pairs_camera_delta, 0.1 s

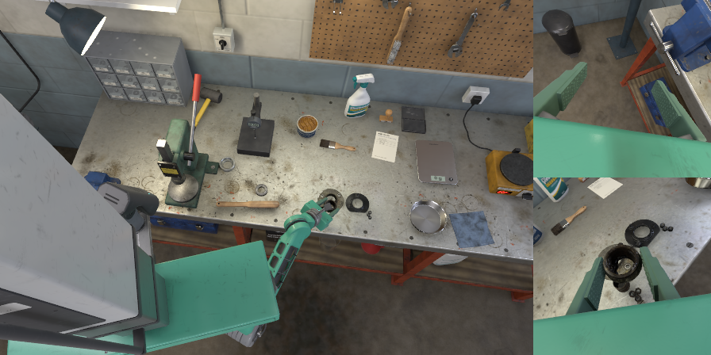R 259 111 1549, 62 -29 73, 69 65 -33, 52. L -726 279 1480, -54 -15 83, 67 -67 32, 104. Base. Camera 1553, -2 -45 -90

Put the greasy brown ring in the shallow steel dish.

R: position x=+63 y=+3 z=-4 rotation rx=+0.1 ry=+2.0 rz=+4.0 grip=-10 | L: position x=+0 y=+0 z=+0 rotation rx=+0.0 ry=-0.1 rz=+0.0 | base forward=+0 left=+0 turn_left=+0.0
